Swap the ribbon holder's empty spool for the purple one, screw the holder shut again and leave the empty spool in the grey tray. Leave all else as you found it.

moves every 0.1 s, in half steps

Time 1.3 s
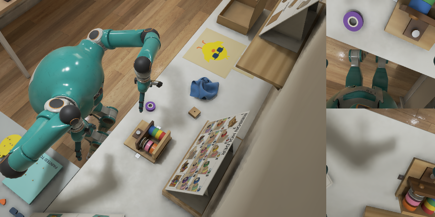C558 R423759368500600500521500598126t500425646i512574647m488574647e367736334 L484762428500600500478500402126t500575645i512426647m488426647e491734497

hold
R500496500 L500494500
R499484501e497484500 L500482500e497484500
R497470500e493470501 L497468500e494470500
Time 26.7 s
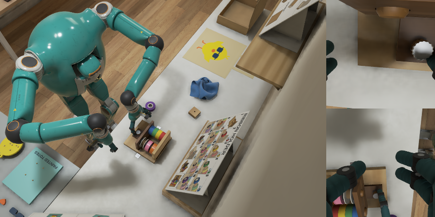C558 R444775369500600501417500556035t500473646i512526646m488526646e370725364 L479809414521598495446507416113t500567645i512437647m488438646e496733484

L509500476t500502500
Lt500498501
Lt500496501
hold
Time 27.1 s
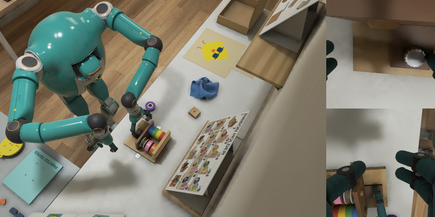C558 R444775370500600501417500556035t500473646i512526646m488526646e370725364 L479808412521598495446507416111t500566645i512437647m488438646e495733482

L503502497
L522502494
L539502495
L543500513
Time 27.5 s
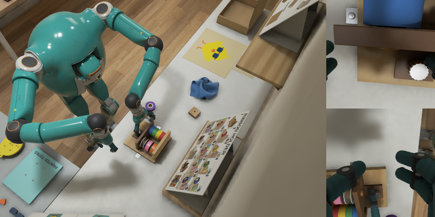C558 R444775369500600501417499556035t500473646i512526646m488526646e370725364 L485809411521598495446507416110t500565646i512437647m488438646e496733483

L533500532
L509500540
L483502536
L467502526
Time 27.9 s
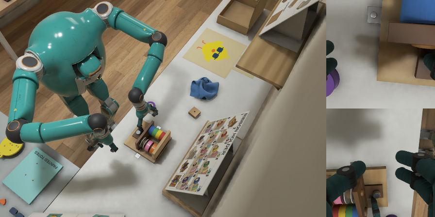C558 R444775370500600501417499556035t500473646i512526646m488526646e370725364 L487808419522597494447507415107t500561646i512437647m488438646e500732490

L461502516
L462502502t500505499
L464500489t500506498
L470500478t500509498
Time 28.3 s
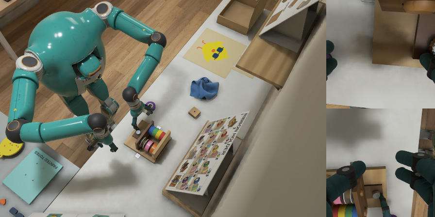C558 R444775370500600501417499556035t500473646i512526646m488526646e370725364 L479809419521598495446507416105t500559646i512437647m488438646e499733487

L482500468t500510498
L497498460t500510498
L513498460t500508498
L529500472t500503499
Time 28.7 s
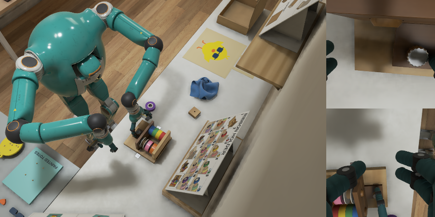C558 R444775369500600501417499556035t500473646i512526646m488526646e370725363 L480809412521598495446507416115t500569644i512437647m488438646e496733483

L541500486t500497501
L542500511t500495501
L533500532
L510500539
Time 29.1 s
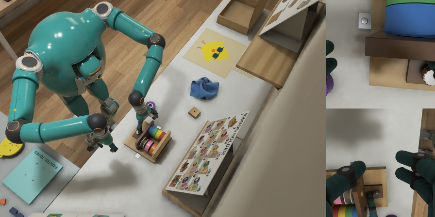C558 R444775369500600501417499556035t500473646i512526646m488526646e370725364 L488808415522597494446507416111t500566645i512437647m488438646e498733487

L483500536
L467500526t500498501
L459502517
L462502502t500504500e492494488
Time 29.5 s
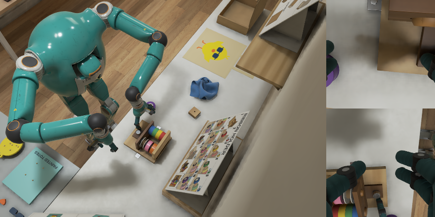C558 R444775370500600501417499556035t500473646i512526646m488526646e370725364 L483809421522597494447507416104t500559647i512437647m488438646e501732490

L467500489t500506499
L472500477t500509498
L481500469t500511498
L497498460t500511498
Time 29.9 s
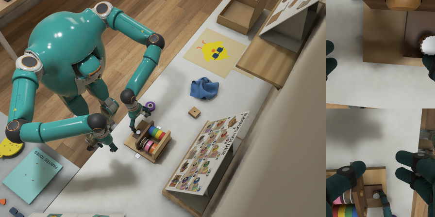C558 R444775370500600501417500556035t500473646i512526646m488526646e370725364 L478809415521598495446507416111t500566646i512437647m488438646e496732484

L511498458t500508498
L529500469t500504499
L541498486t500498500
L543498513t500496501
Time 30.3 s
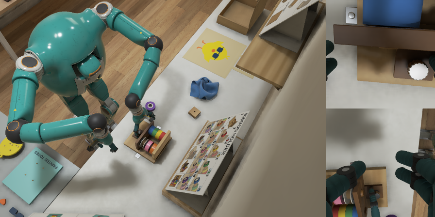C558 R444775369500600501417500556035t500473646i512526646m488526646e370725364 L486808412521598495446507416113t500567645i512437647m488438646e497733485

L535500533
L510502539
L483502536t500497500
L467502526t500498500
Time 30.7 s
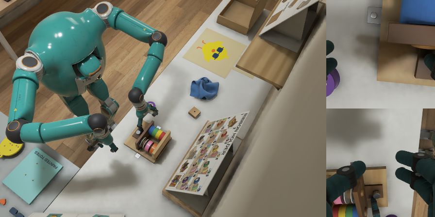C558 R444775369500600501417499556035t500473646i512526646m488526646e370725364 L487808419522597494447507415107t500561646i512437647m488438646e500732490

L459502517
L462500502
L467500489t500506499
L470500478t500508499
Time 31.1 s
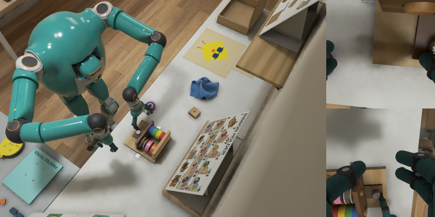C558 R444775370500600501417499556035t500473646i512526646m488526646e370725364 L479809419521598495446507416104t500559646i512437647m488438646e499732487

L481500469t500511498
L497498460t500510498
L510498460t500508498
L507500475t500503499
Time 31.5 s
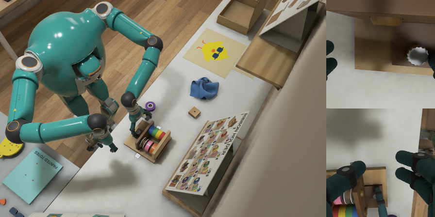C558 R444775369500600501417499556035t500473646i512526646m488526646e370725363 L479808412521598495446507416114t500568645i512437647m488438646e496733483

Lt500498500
Lt500496501
Lt500496501
L504500499
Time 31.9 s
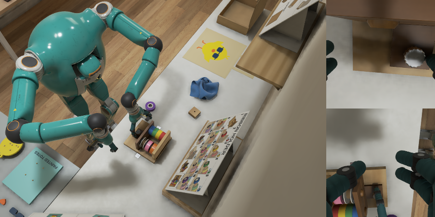C558 R444775370500600501417500556035t500473646i512526646m488526646e370725364 L479808412521598495446507416111t500565645i512437647m488438646e495733482

L522500494
L540500494
L543500513
L535500533
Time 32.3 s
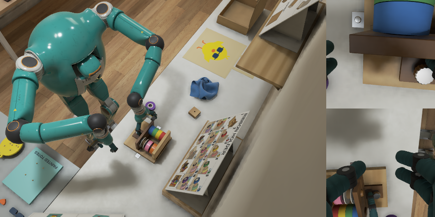C558 R444775369500600501417499556035t500473646i512526646m488526646e370725364 L487808413521598494446507416111t500565645i512437647m488438646e497733485

L514500543
L493502541
L474502525
L464500510
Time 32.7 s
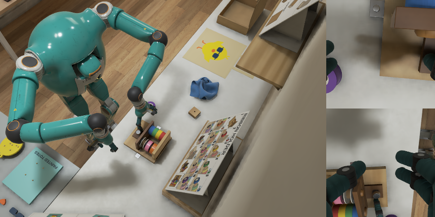C558 R444775370500600501417499556035t500473646i512526646m488526646e370725364 L484808420522597494446507416106t500560646i512437647m488438646e501732490

L460500497
L463500488
L467500478t500508499
L481498469t500510498
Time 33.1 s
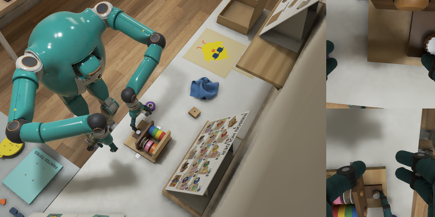C558 R444775370500600501417499556035t500473646i512526646m488526646e370725364 L478808418521598495446507416106t500561646i512437647m488438646e499732487

L498498462
L513500460t500506499
L529500472t500502500
L542498487t500498500
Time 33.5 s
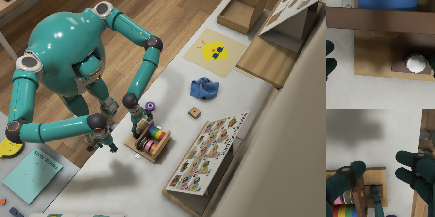C558 R444775369500600501417499556035t500473646i512526646m488526646e370725364 L482808411521598495446507416114t500568645i512437647m488438646e495733483

L545500511t500496501
R500500500 L535500533
L514500541
L493500541
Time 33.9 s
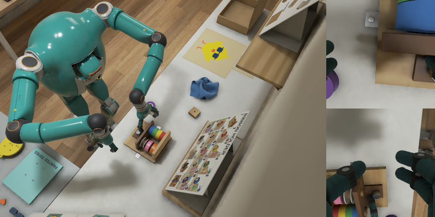C558 R444775369500600501417499556035t500473646i512526646m488526646e370725364 L488808419522597494446507416109t500564646i512437647m488438646e501732490

L474502528t500499500
L464500510
L462500496
L465498488t500504499
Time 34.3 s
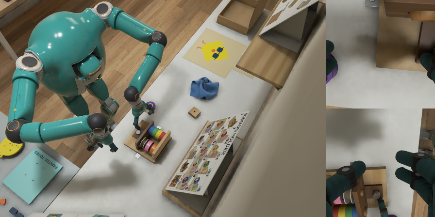C558 R444775370500600501417499556035t500473646i512526646m488526646e370725364 L482808420522597495447507416103t500557647i512437647m488438646e500732490

L470498478t500507498
L479498467t500510498
L497498460t500510498
L510500460t500500499i500504500m500505500
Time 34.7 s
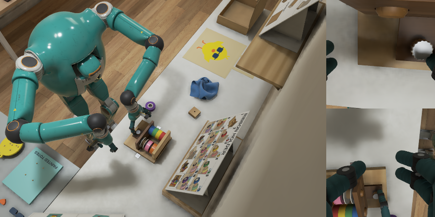C558 R444775369500600501417500556035t500473646i512526646m488526646e370725364 L479808414521598495446507416112t500566645i512437647m488438646e497733484

L505502469498504501500t500498500i500512500m500513500
L494500478497510503500i500512500
L490500482495516504500i500512500m500512500
L487502479495518504500i500512500m500512500
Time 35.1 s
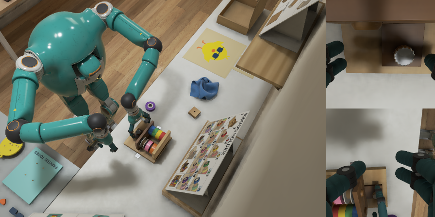C558 R444775369500600501417500556035t500473646i512526646m488526646e370725364 L477808409519598491438504421096t500563645i512450647m488451646e495734482

L486504478494518502500i500512500m500512500
L486504478494518502500i500512500m500512500
L489504481497516503500i500512500m500512500
L491504484497514503500i500512500m500512500
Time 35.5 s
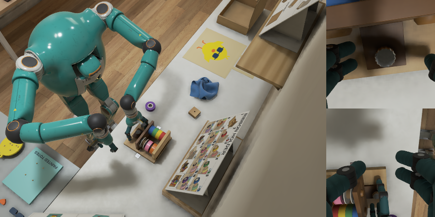C558 R444775369500600501417499556035t500473646i512526646m488526646e370725364 L474809404515598486429501430082t500563645i512464647m488465646e493735481

Li500512500m500512500
Li500512500m500512500
L499500498500500500500i500512500m500512500
Li500512500m500512500
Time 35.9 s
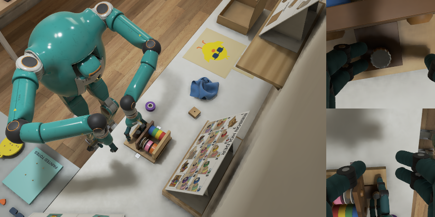C558 R444775369500600501417499556035t500473646i512526646m488526646e370725364 L474809403514598485427500431068t500563645i512478647m488479647e493736480

L500500500t500488501i500501500m500501500
Lt500480501i500503499m500503499
Lt500485500i500505500m500503500
Lt500484499i500505500
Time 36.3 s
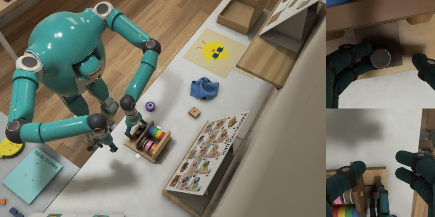C558 R444775369500600501417499556035t500473646i512526646m488526646e370725364 L474809403514598485427500431047t500547646i512483647m488483646e493736480

Lt500488499i500504500
Lt500488500i500502500m500502500
Lt500488500i500501500m500501500
Lt500488500
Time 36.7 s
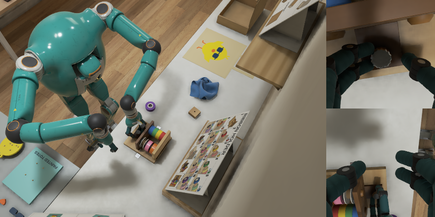C558 R444775369500600501417499556035t500473646i512526646m488526646e370725364 L474809403515598485428500431031t500532645i512484647m488485647e493736480

Lt500488500
Lt500488500
Lt500488500
Lt500497498i500505498m500505498
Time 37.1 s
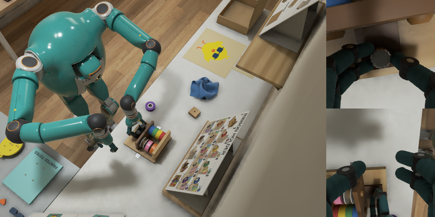C558 R444775369500600501417499556035t500473646i512526646m488526646e370725364 L474809403514598485427500431019t500520646i512484647m488485647e493736480

Lt500494496i500510496m500510496
Lt500490494i500514494m500514494
Li500512495m500512495
L499498498500496500500t500488496i500512496m500512496
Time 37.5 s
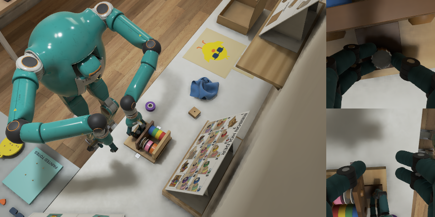C558 R444775369500600501417499556035t500473646i512526646m488526646e370725364 L474810403515598485428500431016t500520644i512487646m488487646e493736480

L497496497500474500500
L497494497500452500500e483492483
L497494497500440500500
L499494496499442498500
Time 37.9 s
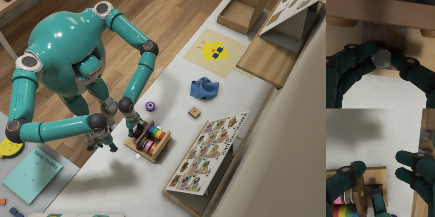C558 R444775369500600501417500556035t500473646i512526646m488526646e370725364 L474809403519598492456501410016t500520644i512487646m488488646e490735477

L499494496499464498500
L500494497499486498500
L500494497
hold
Lt500491497i500509497m500509497
Lt500497499i500503499m500503499
Lt500501500i500499500m500499500
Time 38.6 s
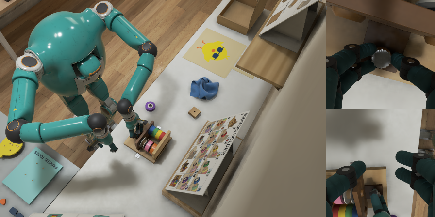C558 R444775369500600501417500556035t500473646i512526646m488526646e370725364 L474809403520598494466501406017t500520645i512487647m488487647e488735476

Lt500502500i500498500m500498500
Lt500503500i500497500m500497500
Lt500505500i500497499m500497499
L500500500t500505500i500490499m500490499
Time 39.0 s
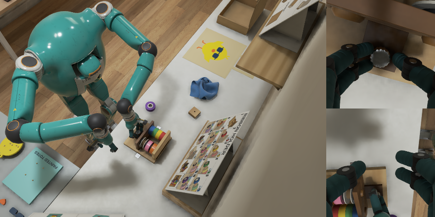C558 R444775369500600501417499556035t500473646i512526646m488526646e370725364 L474809403520598493466500406024t500524645i512483647m488483647e488735476

Lt500502500m500489499
Lt500500501i500493500m500493500
Lt500500501
L500500500500504500500
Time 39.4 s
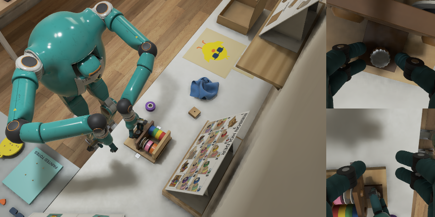C558 R444775369500600501417499556035t500473646i512526646m488526646e370725364 L474809403520598493466500406034t500526645i512475646m488474646e488735476

L501504502500526500500
L501506502501550502500
L500504503501560502500
L500500503498556501500t500495500i500504500m500503500
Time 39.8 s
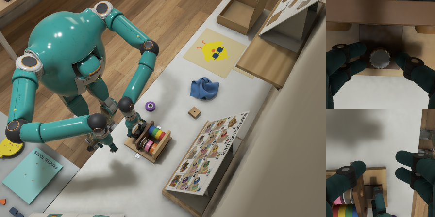C558 R444775369500600501417499556035t500473646i512526646m488526646e370725364 L474809403517598488439501421035t500526646i512475646m488475646e491735478

L500500503500536500500t500489500i500511500m500511500
Lt500498499i500501500m500501500
L499500498500502500500t500493498i500505499m500506499
Lt500489495i500507497m500507497
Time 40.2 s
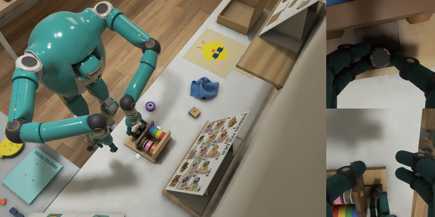C558 R444775369500600501417499556035t500473646i512526646m488526646e370725364 L474809403515598485427501432022t500520645i512480646m488480646e493735480

Lt500483494i500513496m500513496
hold
Lm500507498
L503500500500496500500m500507498
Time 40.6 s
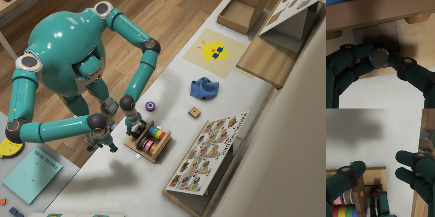C558 R444775369500600501417499556035t500473646i512526646m488526646e370725364 L474809403515598485427500431016t500517644i512483645m488485645e493735480

L503498500500474500500
L502496499500450500500
L502496499500438500500
L502494499499440498500
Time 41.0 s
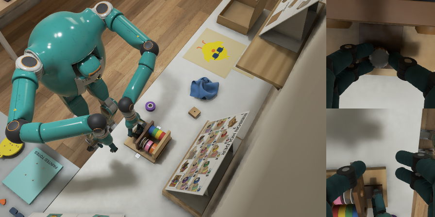C558 R444775369500600501417499556035t500473646i512526646m488526646e370725364 L474809403518598490452500413016t500517644i512484645m488485645e490735477

L503494500499464498500
L501494502500488500500
hold
hold
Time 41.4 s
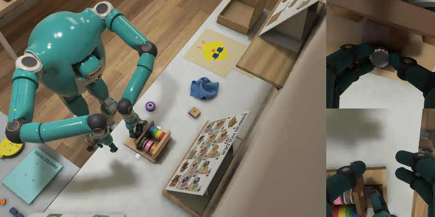C558 R444775369500600501417500556035t500473646i512526646m488526646e370725364 L474809403519598493466500406016t500517645i512484646m488485645e488736476

Lt500493498i500505499m500503499
Lt500499500i500499500m500499500
Lt500501500i500498500m500498500
Lt500502500i500497500m500497500
Lt500503499i500496500m500496500
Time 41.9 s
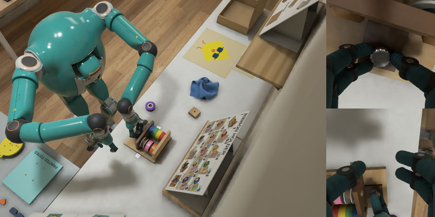C558 R444775369500600501417500556035t500473646i512526646m488526646e370725364 L474808403519598493466500406021t500521645i512482646m488483645e489735476

Lt500505499i500495500m500494500
Lt500506500i500495501m500494501
Lt500504500m500495501
Li500497500
Li500498500m500498501
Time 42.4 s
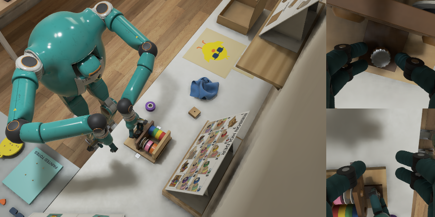C558 R444775369500600501417499556035t500473646i512526646m488526646e370725364 L474809403519598493466500406033t500526645i512476647m488477646e489735476

L500502500500514500500t500500501
L501506502500538500500
L501506502500556500500
L501502502500562500500
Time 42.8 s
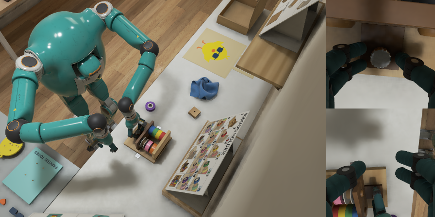C558 R444775369500600501417499556035t500473646i512526646m488526646e370725364 L474809403517598488444500417034t500526646i512475646m488475647e491735478

L500500503500548500500t500491500i500508500m500509500
L500500503500522500500t500497499i500501500m500502500
L500500500t500492498i500505499m500506499
Lt500494500i500505500m500506500
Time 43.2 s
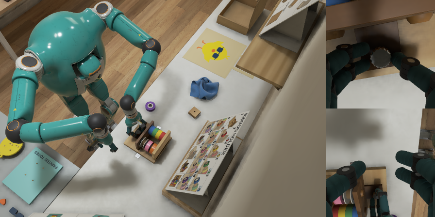C558 R444775369500600501417499556035t500473646i512526646m488526646e370725364 L474809403515598485427500431025t500521645i512479646m488480647e493735480

Lt500496500i500504500m500505500
Lt500502500i500504500m500505500
Lt500500499i500501500m500501499
Lt500492497i500504499m500505498
